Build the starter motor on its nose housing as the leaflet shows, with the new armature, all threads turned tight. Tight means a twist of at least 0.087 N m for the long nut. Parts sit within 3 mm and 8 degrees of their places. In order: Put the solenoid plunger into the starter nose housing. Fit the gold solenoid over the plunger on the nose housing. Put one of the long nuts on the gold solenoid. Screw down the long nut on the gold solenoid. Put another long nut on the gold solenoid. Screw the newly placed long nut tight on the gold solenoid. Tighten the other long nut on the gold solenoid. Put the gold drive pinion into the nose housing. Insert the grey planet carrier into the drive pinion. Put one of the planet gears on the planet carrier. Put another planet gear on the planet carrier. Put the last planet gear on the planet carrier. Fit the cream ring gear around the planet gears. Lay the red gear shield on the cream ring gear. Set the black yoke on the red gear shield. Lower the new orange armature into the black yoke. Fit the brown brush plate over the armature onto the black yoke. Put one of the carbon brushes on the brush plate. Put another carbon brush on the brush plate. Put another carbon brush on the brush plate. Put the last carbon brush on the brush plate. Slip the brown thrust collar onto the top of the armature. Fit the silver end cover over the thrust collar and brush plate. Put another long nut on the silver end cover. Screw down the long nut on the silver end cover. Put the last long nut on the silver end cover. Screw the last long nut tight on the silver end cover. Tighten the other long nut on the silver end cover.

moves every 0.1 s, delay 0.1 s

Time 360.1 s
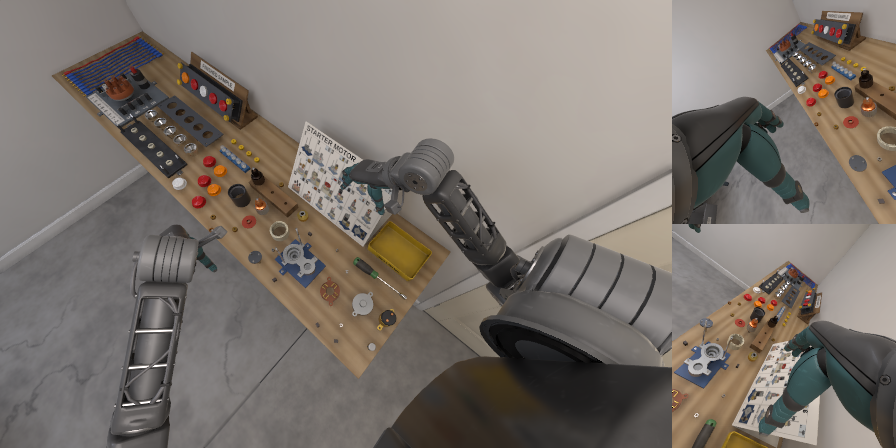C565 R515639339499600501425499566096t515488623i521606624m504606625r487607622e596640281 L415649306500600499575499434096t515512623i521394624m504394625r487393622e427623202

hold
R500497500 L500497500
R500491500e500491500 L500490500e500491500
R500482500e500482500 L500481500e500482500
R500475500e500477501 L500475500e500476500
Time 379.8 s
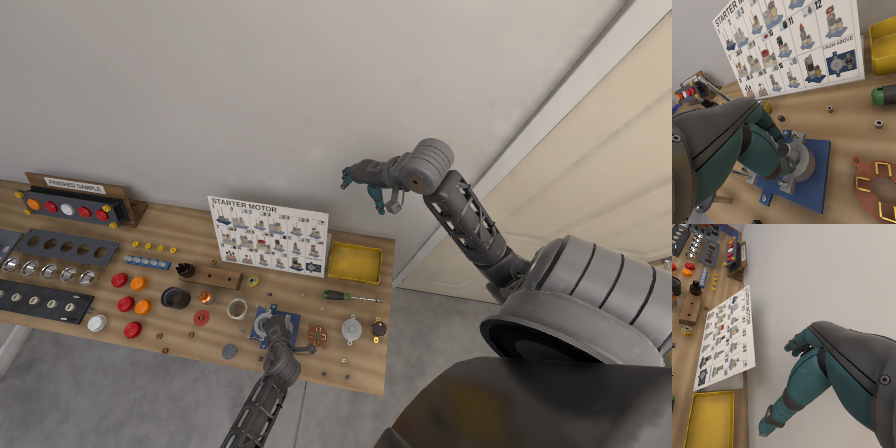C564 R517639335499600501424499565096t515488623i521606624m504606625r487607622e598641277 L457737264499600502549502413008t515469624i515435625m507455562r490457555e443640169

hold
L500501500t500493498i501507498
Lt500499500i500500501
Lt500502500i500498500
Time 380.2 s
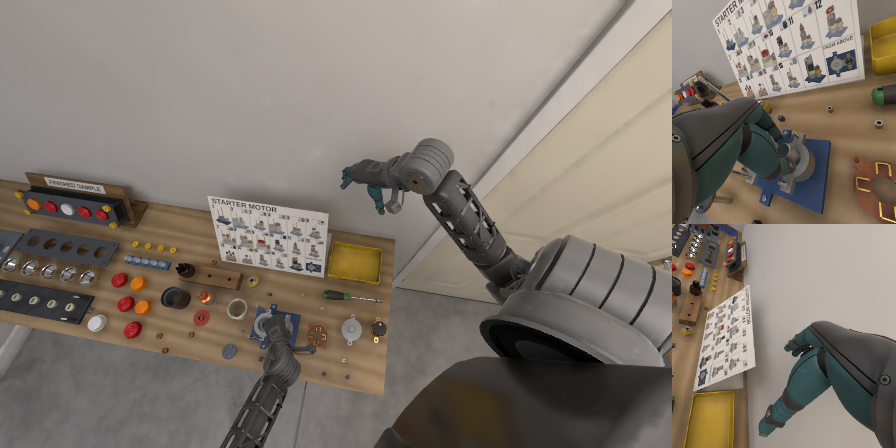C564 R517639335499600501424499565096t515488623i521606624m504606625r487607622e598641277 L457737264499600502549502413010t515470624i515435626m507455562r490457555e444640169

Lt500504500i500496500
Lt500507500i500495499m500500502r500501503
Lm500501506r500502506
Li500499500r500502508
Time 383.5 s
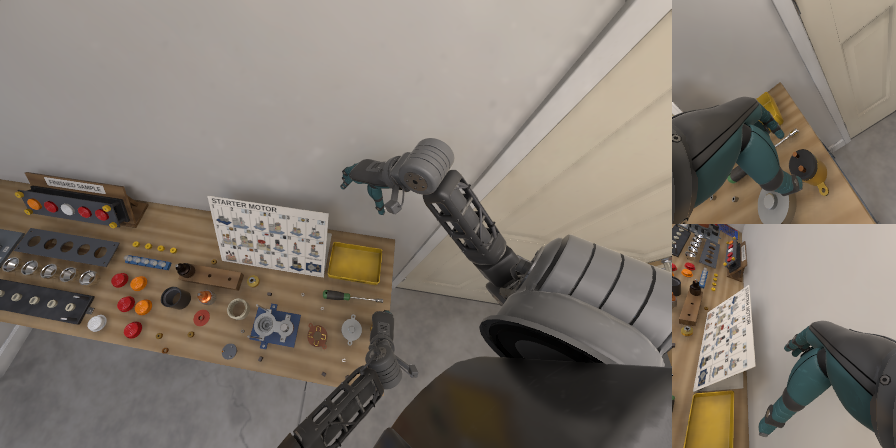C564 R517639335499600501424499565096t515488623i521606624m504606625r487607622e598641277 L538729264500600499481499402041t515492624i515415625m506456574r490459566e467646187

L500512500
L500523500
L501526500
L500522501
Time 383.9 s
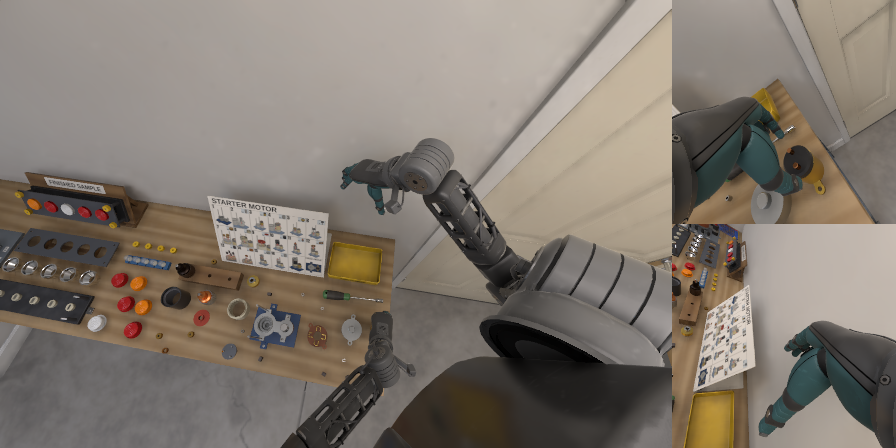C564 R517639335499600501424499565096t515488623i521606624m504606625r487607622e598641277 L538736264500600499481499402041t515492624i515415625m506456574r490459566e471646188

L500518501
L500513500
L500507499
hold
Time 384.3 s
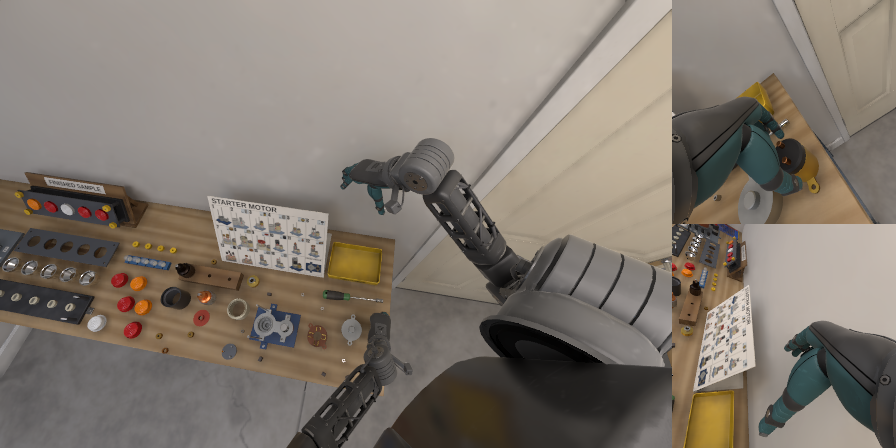C564 R517639335499600501424499565096t515488623i521606624m504606625r487607622e598641277 L537742264500600499481499402041t515492624i515415625m506456574r490459566e475647188

hold
L500500501t500495500i500505500
hold
L500500500i500505500
Lt500497500i500505500
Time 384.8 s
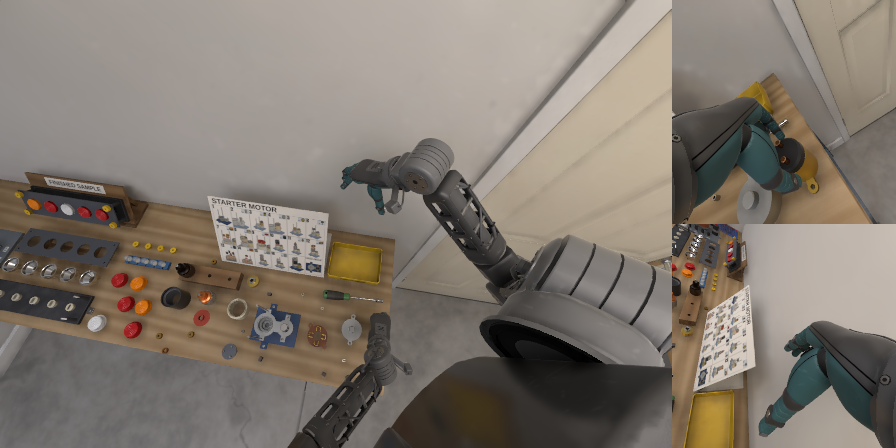C564 R517639335499600501424499565096t515488623i521606624m504606625r487607622e598641277 L538742264500600499481499402035t515488624i515419625m506456574r490459566e475647188

Lt500497500i500505500
Lt500497500i500505500
Lt500496500i500505500
Lt501500500i500500499
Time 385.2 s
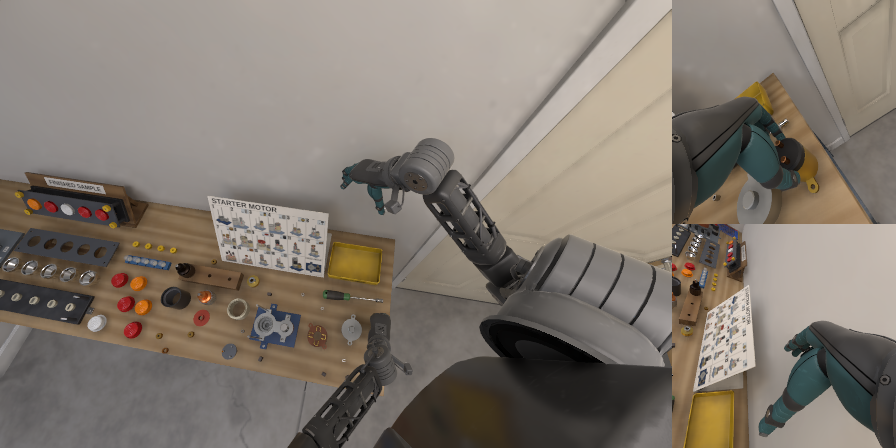C564 R517639335499600501424499565096t515488623i521606624m504606625r487607622e598641277 L538742264500600499481499402030t514485625i515424626m506456574r490459566e475647188

Lt501490499i501511498m500500499r500500499
Lt502479496i503521495m500500497r500500497
Lt502471493i503529492
Li503528492m500500497r500500497
Lt502471493i504529492m500500497r500500497
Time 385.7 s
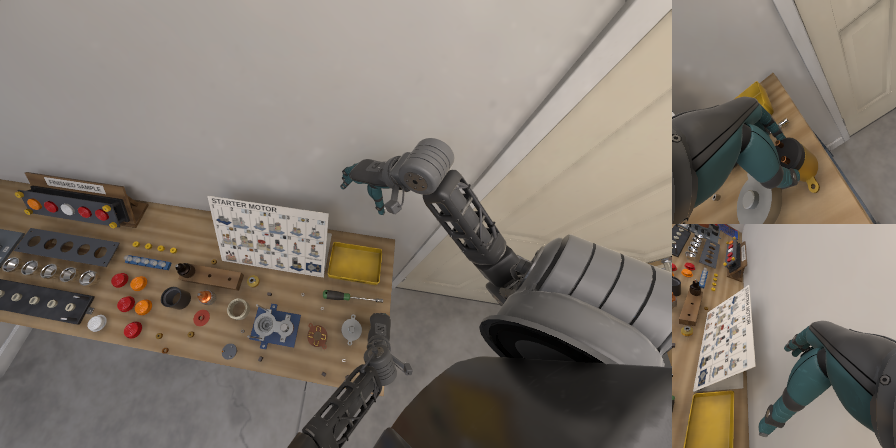C564 R517639335499600501424499565096t515488623i521606624m504606625r487607622e598641277 L538742264500600499481499402027t515483624i514426625m506456571r490459563e475647188

Lm500500497r500500497
Lm500500497r500500497
L500498500
L500487500m500500497r500499497
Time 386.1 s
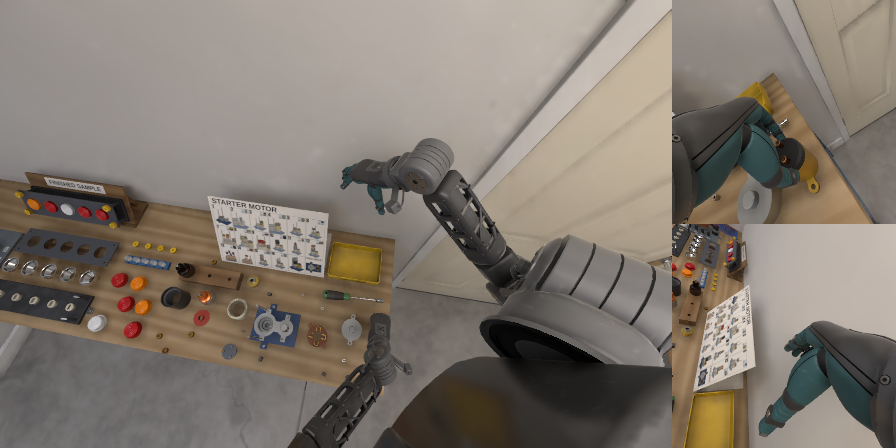C564 R517639335499600501424499565096t515488623i521606624m504606625r487607622e598641277 L538742264500600499482499402027t515483624i516426625m506456567r490459559e475647188

L499474501
L492461502m500500497
L481457501m500499498r500499499
L465466500
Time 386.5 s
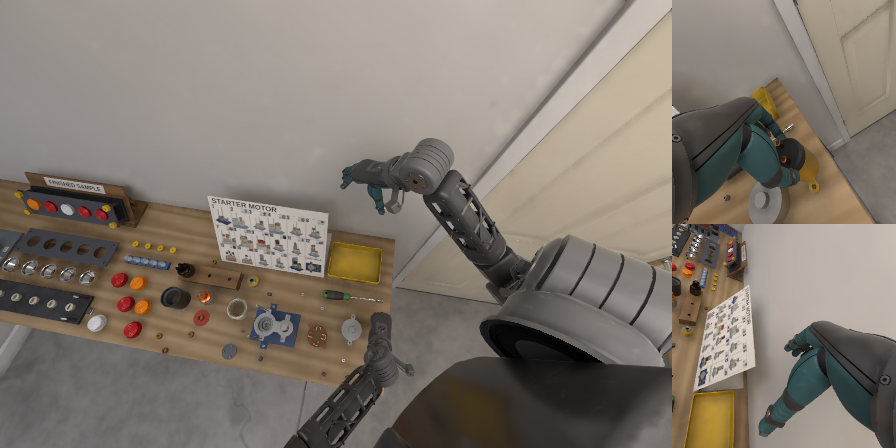C564 R517639335499600501424499565096t515488623i521606624m504606625r487607622e598641277 L535731264500600499482499402027t515483624i516426625m506456564r490458557e465646185

L455479501500501500500e458489492
L449488501e457486493
L448489502e460484492
L448491501e462483491
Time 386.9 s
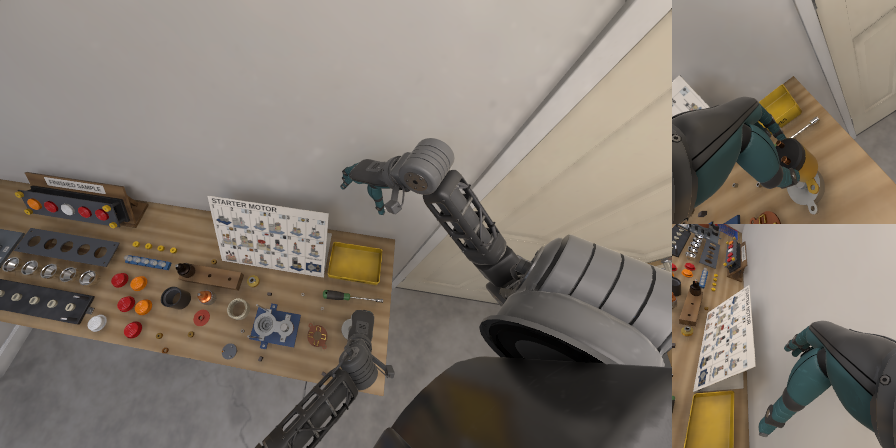C564 R517639335499600501424499565096t515488623i521606624m504606625r487607622e598641277 L517723264500600499481499402027t515483624i516426625m506455563r490458556e448641181

L447492501500501500500e464481491
L447492501e465480492
L448491501e467478492
L448491501500501500500e468477493
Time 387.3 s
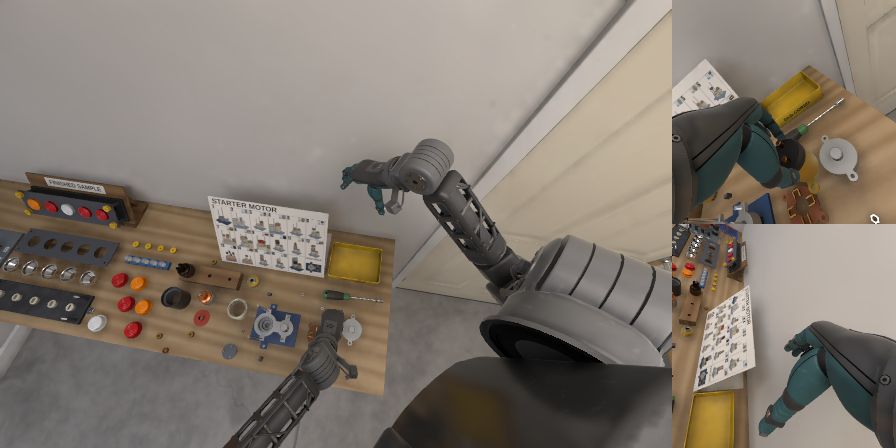C564 R517640335499600501424499565096t515488623i521606624m504606625r487607622e598641277 L495720265500600499480499402027t515483624i516426625m506455563r490458556e434633178

L448491501e470476494
L447492501e472475495
L448492500500501500500e474474496
L453493500e478476498
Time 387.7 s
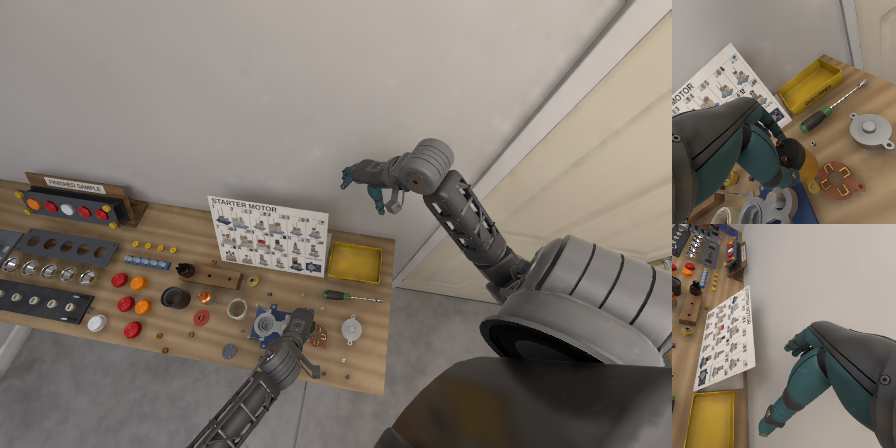C564 R517639335499600501424499565096t515488623i521606624m504606625r487607622e598641277 L473716265500600500479500402027t515483624i516426625m506455563r490458556e422622175

L460495501e483479500
L472501501t504471492r500499499e490487502
L482506500e496494503
L492505500
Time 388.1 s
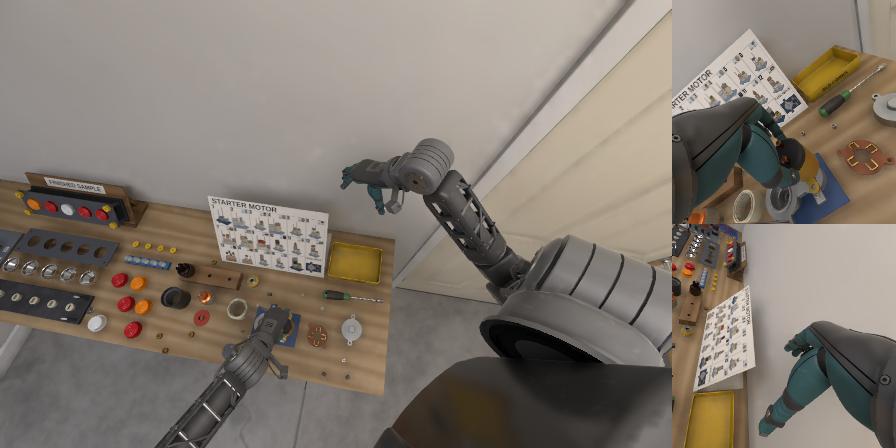C564 R517640335499600501424499565096t515488623i521606624m504606625r487607622e598641277 L458716265500600500478500402027t515483624i516426625m506455563r490457556e418617175

hold
hold
hold
hold
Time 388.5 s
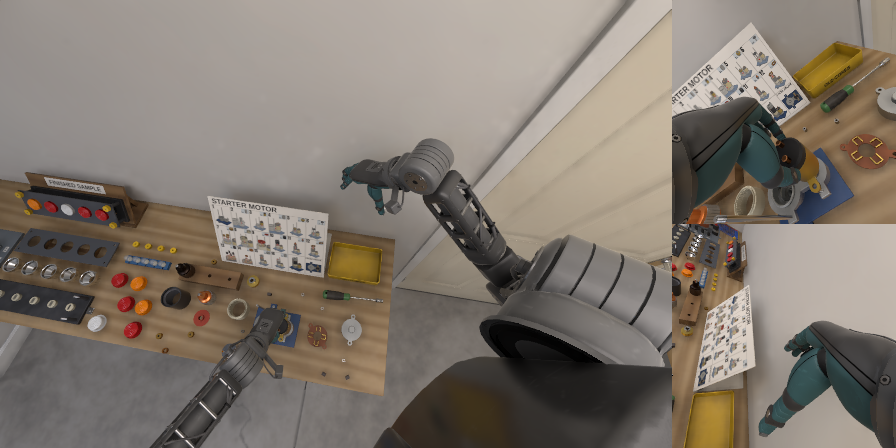C564 R517640335499600501424499565096t515488623i521606624m504606625r487607622e598641277 L456717265500600500478500402027t517483624i516426625m506455563r490457555e418617176

L499499500501500499500
L499501500
L499503500
L500504501500501500500t501471493
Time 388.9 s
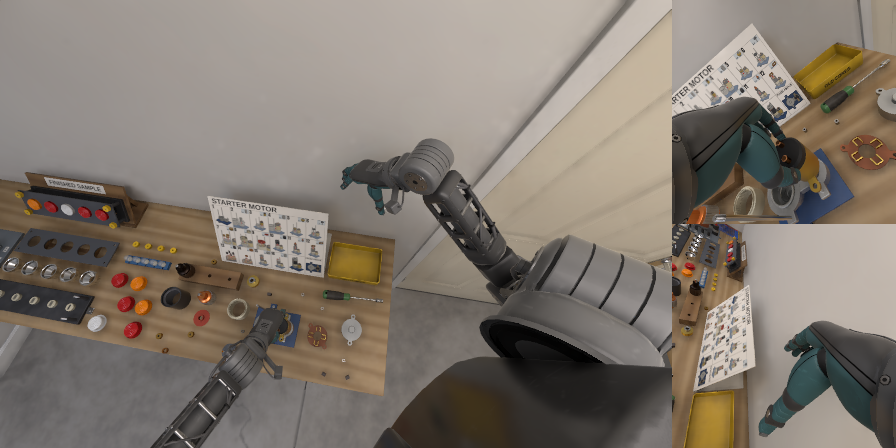C564 R517640335499600501424499565096t515488623i521606624m504606625r487607622e598641277 L456718265501600500478501402027t517483624i516426625m506455563r490457555e418617176

L500504501
L499504500
L500504500
L500505500
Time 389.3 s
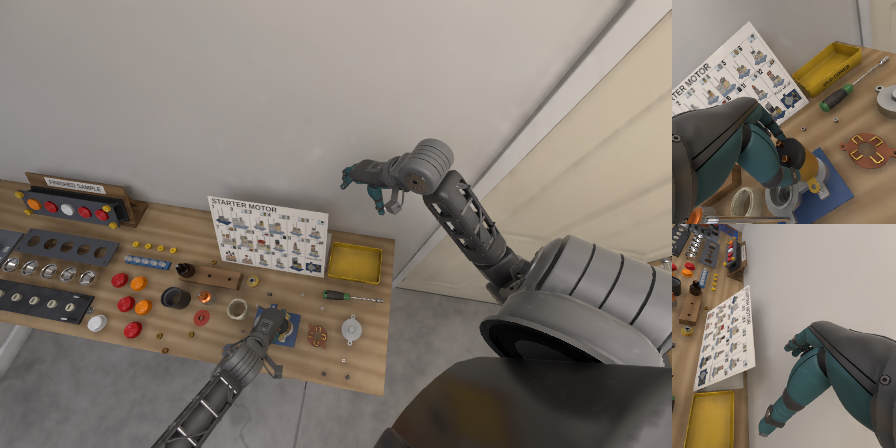C564 R517640335499600501424499565096t515488623i521606624m504606625r487607622e598641277 L456720265501600500477501403027t516483624i516426625m506455563r490457555e419618177

L500504500
L500504500
L499504500
L500504501
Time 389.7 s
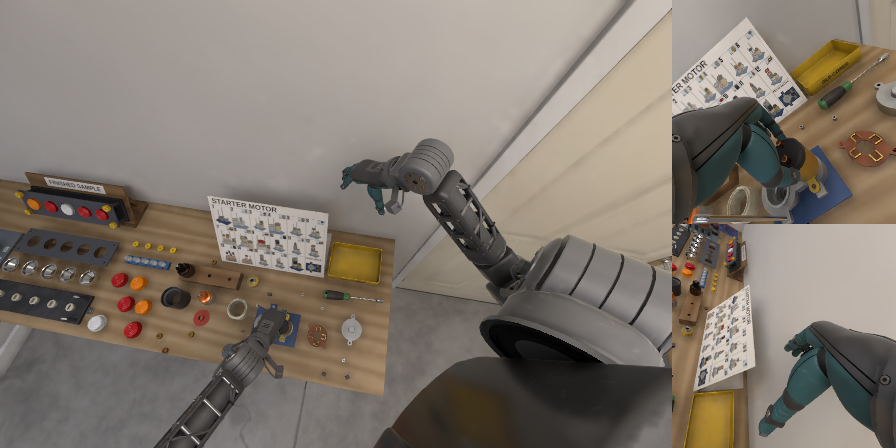C564 R517640335499600501424499565096t515488623i521606624m504606625r487607622e598641277 L456723265501600500477500403027t516483624i516426625m506455563r490457555e420619177

L500504500
L500504500
L499505500
L500504500
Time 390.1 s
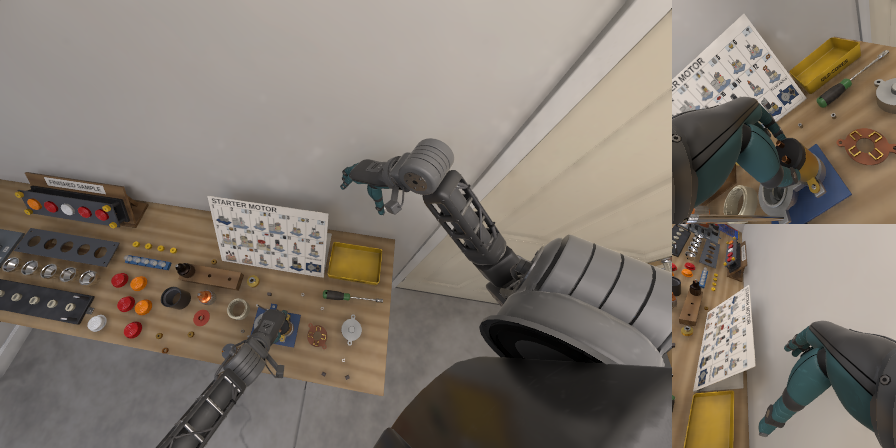C564 R517640335499600501424499565096t515488623i521606624m504606625r487607622e598641277 L456725265501600500477501403027t516483624i516426625m506455563r490457555e421621178

L500502500
L500500501
hold
hold
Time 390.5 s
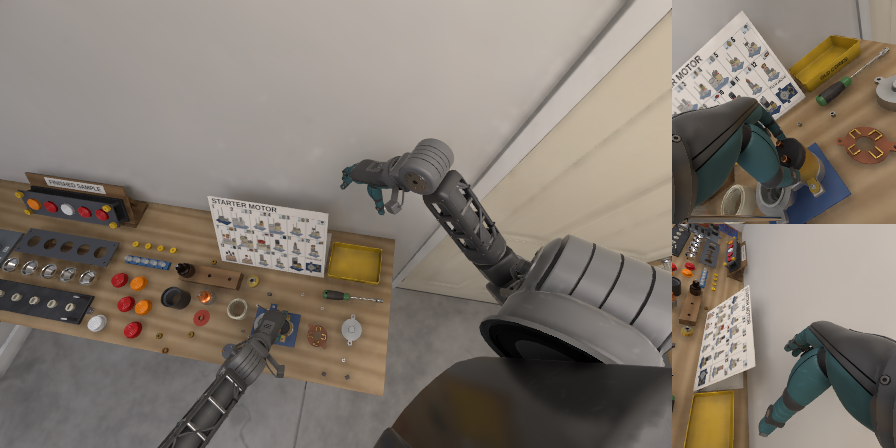C564 R517640335499600501424499565096t515488623i521606624m504606625r487607622e598641277 L456727265501600500477500403027t516483624i516426625m506455563r490457555e422621178

L500501500t501478495i502522494
Lt500492499i500508499
Lt500501500i500499500
Lt500503500i500497500
Lt500504500i500495500
Lt500506500i500493500m500501505r500502504
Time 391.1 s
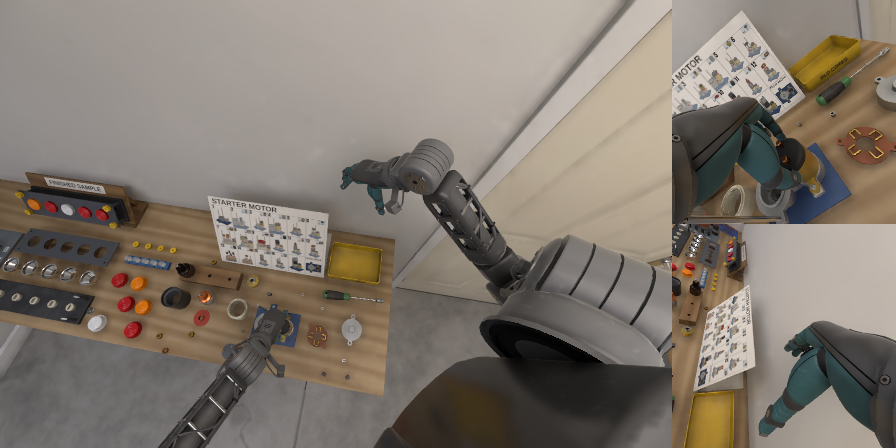C564 R517640335499600501424499565096t515488623i521606624m504606625r487607622e598641277 L456727265501600500477500403033t515487624i516422626m506455563r490457555e422621178

Lt500503500i500495500m500502507r500503506
Lt499500500i500498500m500501507r500503507
Lt500498500m500500506r500501506
Lr500500504
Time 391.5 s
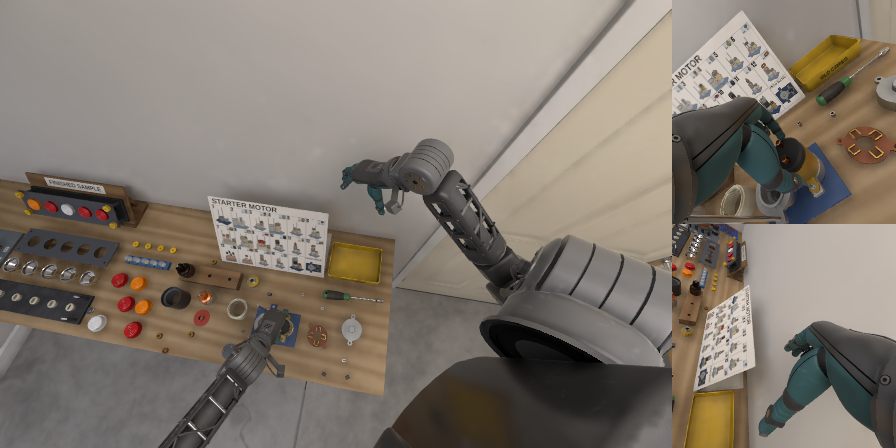C564 R517640335499600501424499565096t515488623i521606624m504606625r487607622e598641277 L456727265501600500477501403036t515489624i516418626m506457572r490460563e422621178

hold
Lm500500501r500500501
Lr500500501
hold
Ri499500500m500493500r500499500
Ri497500500m500467494r500480501
Ri495500500m501445473r501448487
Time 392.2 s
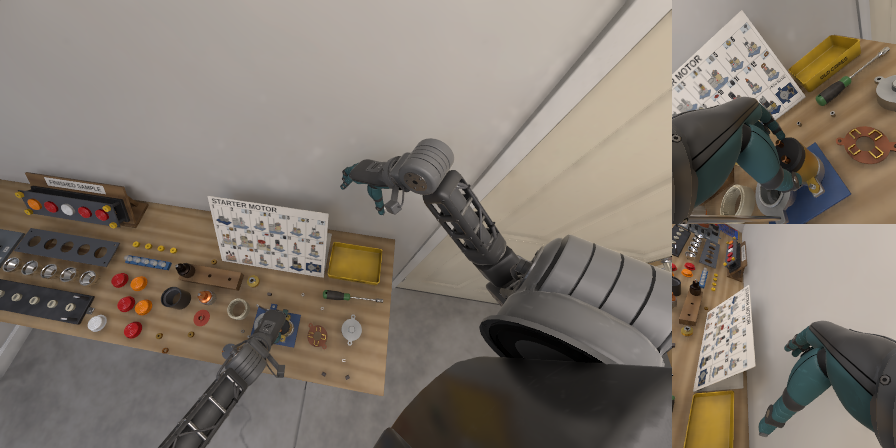C564 R517640335499600501424499565096t515488623i520606624m504601625r487605622e598641277 L456727265501600500477501403036t515488624i516418626m506457574r490460566e422621178

Rm502451457r502439457
Ri497500500m502475462r502461448
Rm501493480r502488463
Rm500498493r501498488
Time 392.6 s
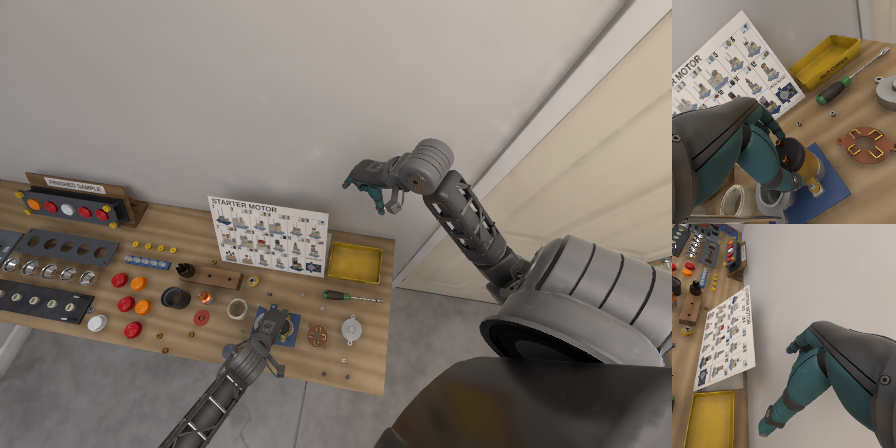C564 R517640335499600501424499565072t515488623i516605624m506544581r490540575e598641277 L456727265501600500477501403036t515488624i516418626m506457574r490460566e422621178

Rm500499495r500500495
R499502499t500505501i500491501m500500496 L500498500
R496510497t500512502i500484500 L500488499
R492520493499500501500t500514501i500485496 L499476496
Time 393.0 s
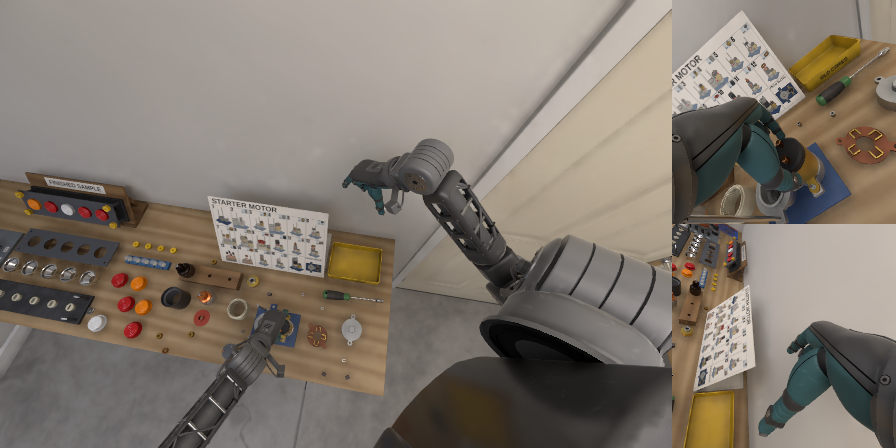C564 R516640335499600501424499565065t515491624i515598625m506544575r490540567e598641276 L456726265501600500477501403036t515488624i516418626m506457574r490460566e421621177

R487529490t500512497i500486486 L497473483
R484535487499499501500t500510492i501488484 L496477469
R482539486499499501500t500512484i501490489 L495486456
R482540486499499501500t500509486i501490496 L494494452
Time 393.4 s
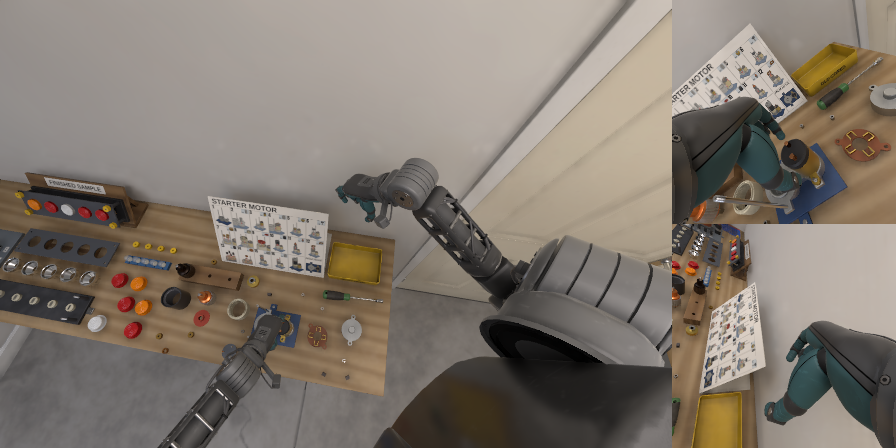C564 R511653330498600499424499565037t516509619i516578610m506544574r490540566e599642269 L455716256501600501477501403036t515488624i516418626m506457574r490460566e416615164

R482541486499499501500t501511490i501490499 L494499449499500500500e497487458
R482541486499499502500t501511496i501495500 L494499451e499486461
R482541486499500502500t501510499i500495500 L495499456e501487464
R483540485498500501500t500502499i500497499 L496500462
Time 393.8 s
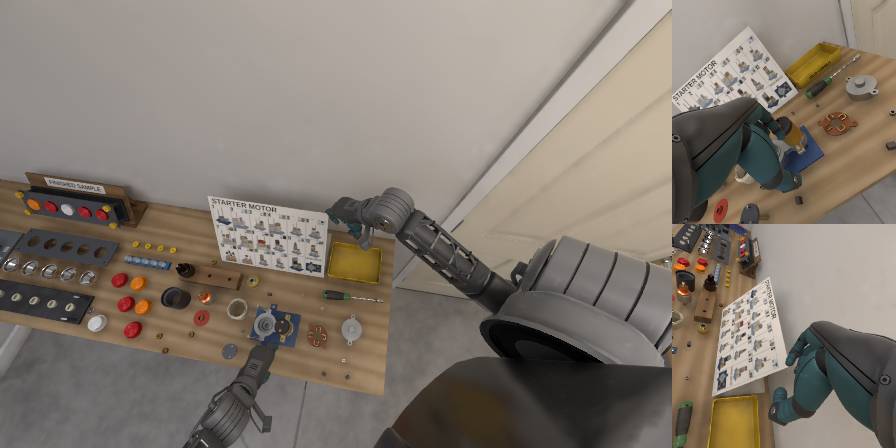C564 R503670325496600497423499564018t516523607i517568608m506544574r490540566e597643262 L453715236500600500478500403036t515488624i516418626m506457574r490460566e416610147

R482540486499499501500t501505497i502490495m500500498r500500498 L497500471
R482540487499499501500t500501500i500499500m501500500r501500500e498501501 L497500479
R483540486499499501500t501502501m500500501r500500501e498501504 L499500488
R483539487499499502500t500502500i500499501m500500501r500500501e493503499
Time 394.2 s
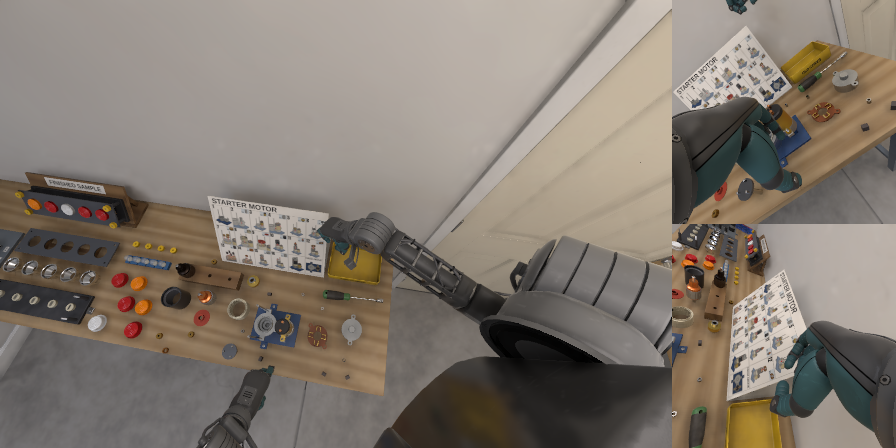C564 R496687319495600495423500563011t517527606i518563607m507543573r490540566e595644261 L452715224500600500477500403036t515488624i516418626m506457574r490460566e417607139

R482540485t501510496i502490495m500500497r500500497e492503501
R482541486499500501500t500501500i500501500m499500500r500500499e492503507
R483540487499500501500i499505502m500500501r500500501
R482540486498499502500e487505505
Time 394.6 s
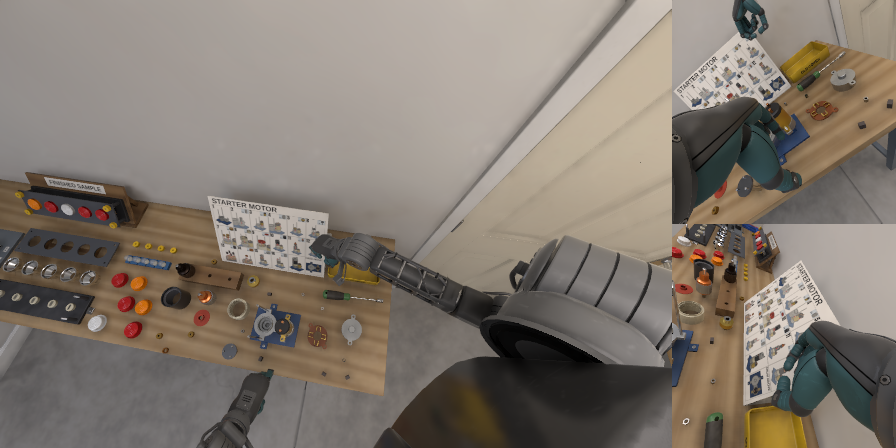C564 R488704313494600493422499563005t518532605i518561606m506543573r490540565e590645261 L452715224500600500477500403036t515488624i516418626m506457574r490460566e417607139

R482540486r500500501e486504509
R483540488499499501500e485504513
R482540486499499501500e482504511
R482540486498500502500e480505510
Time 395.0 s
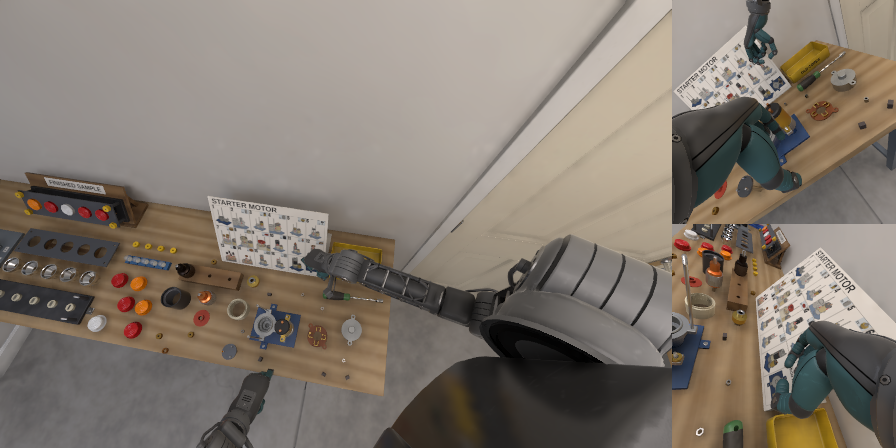C564 R480721307492599491421499562010t517529606i518565608m506543574r490540566e583647266 L452715224500600500477500403036t515488624i516418626m506457574r490460566e417607139

R483539486498500502500e478504512
R484538487e477503513
R486533489499499501500
R488527491
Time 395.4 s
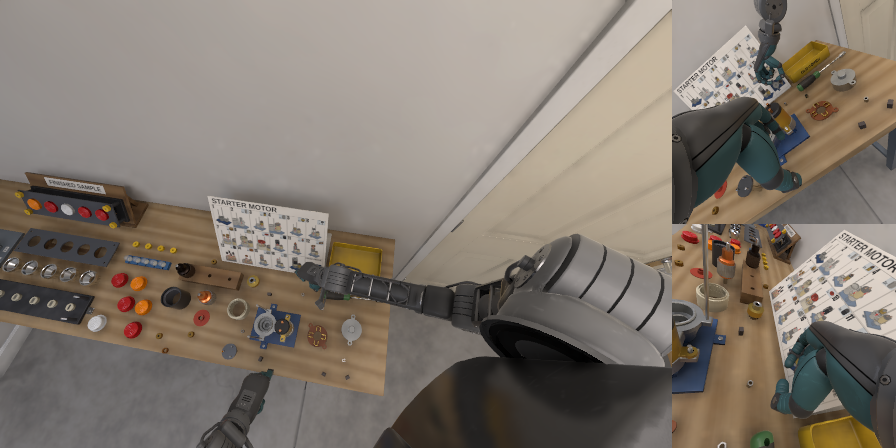C564 R473737301490599489421499562010t517529606i518565608m506543574r490540566e574649270 L452715224500600500477500403036t515488624i516418626m506457574r490460566e417607139

R490522492
R492517494
R496509497
R499503499
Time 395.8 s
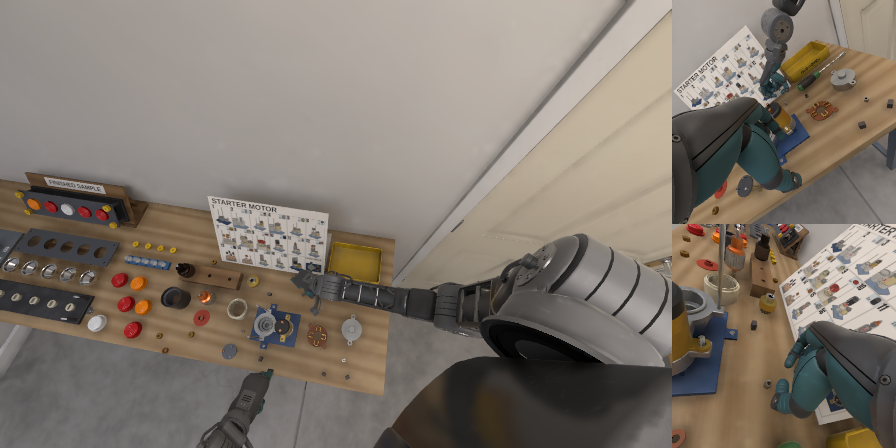C564 R469746298490599488421499561010t517529606i518565608m506543574r490540566e566649268 L452715224500600500477500403036t515488624i516418626m506457574r490460566e417607139

hold
hold
R499504499500507501500
R497510497499514501500
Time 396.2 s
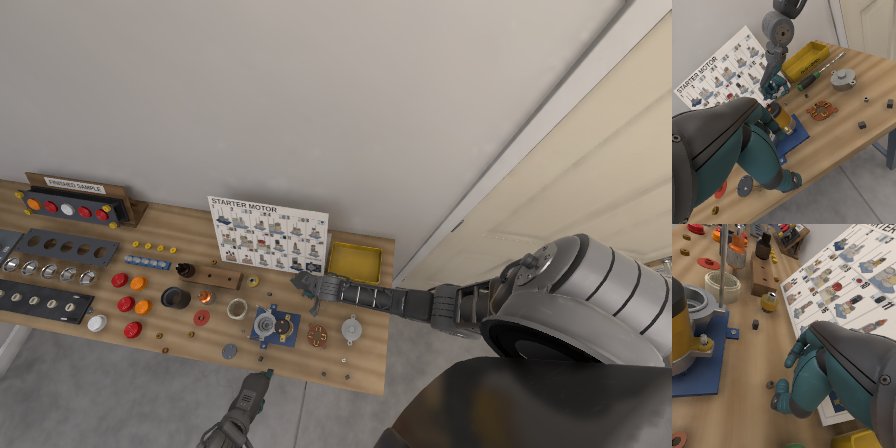C564 R469746299489599489421499562010t517529606i518565608m506543574r490540566e565650266 L452715224500600500477500403036t515488624i516418626m506457574r490460566e417607139

R497514493499517500500e475499466
R498513497500517500500e473497472
R500514499500516500500e474496479
R500515498500514500500e474496487
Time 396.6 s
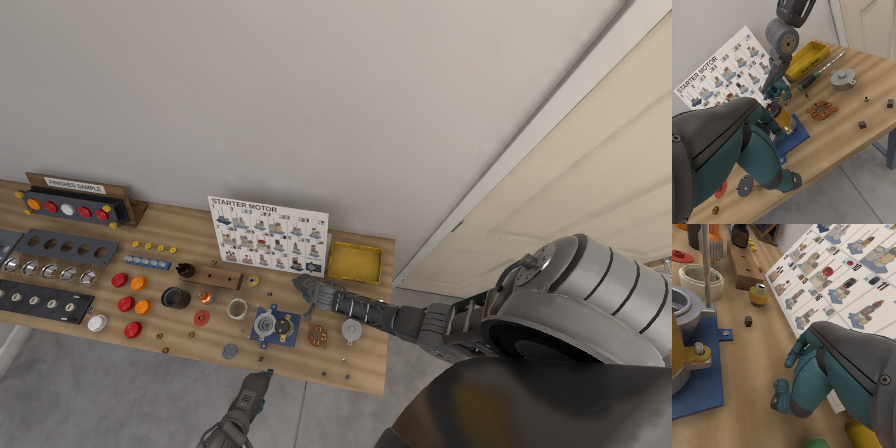C564 R468752297486599490438499579010t517529606i518565608m506543574r490540566e555649254 L452715224500600500477500403036t515488624i516418626m506457574r490460566e417607139

R499514499e479497497
R500512500e486498504
R500507501e493499505
Re498500502
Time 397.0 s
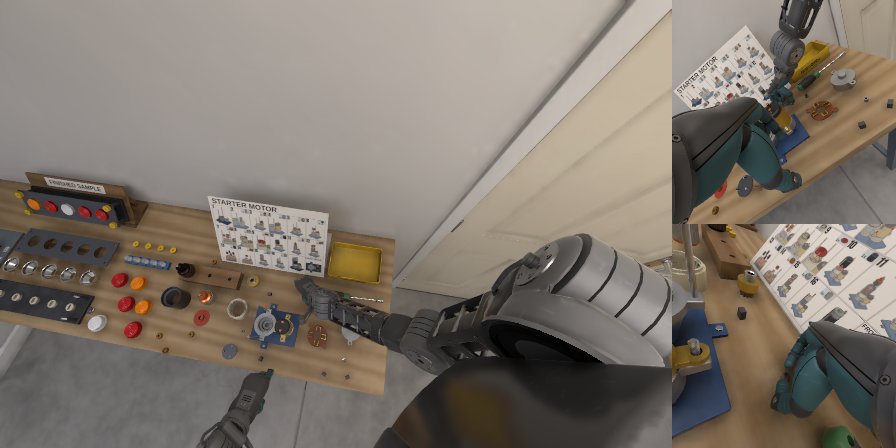C564 R468758297485599491446499584010t517529606i518565608m506543574r490540566e548648254 L452715224500600500477500403036t515488624i516418626m506457574r490460566e417607139

hold
R500500501500501500500t500505500i500495500
hold
Ri501495500
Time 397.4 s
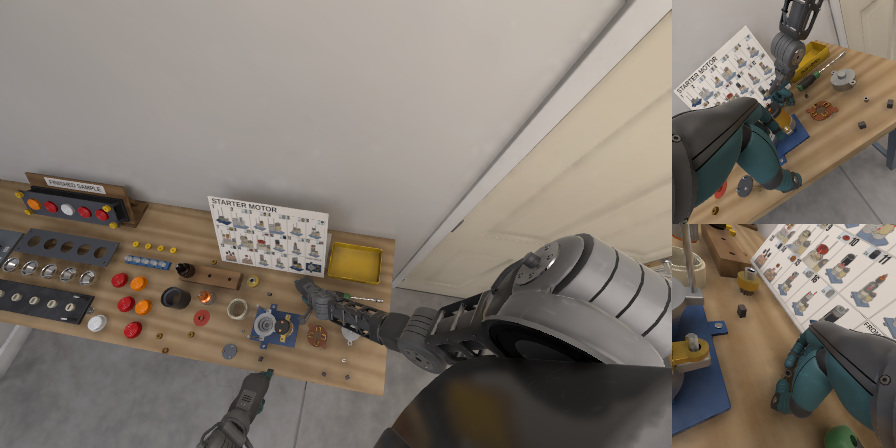C564 R468758297485599491447499585006t517532606i518562608m506543574r490540566e548648254 L452715224500600500477500403036t515488624i516418626m506457574r490460566e417607139

Ri501495500
Rt500501500i501495500
Rt500502500i500495500
Rt500499499i500499499
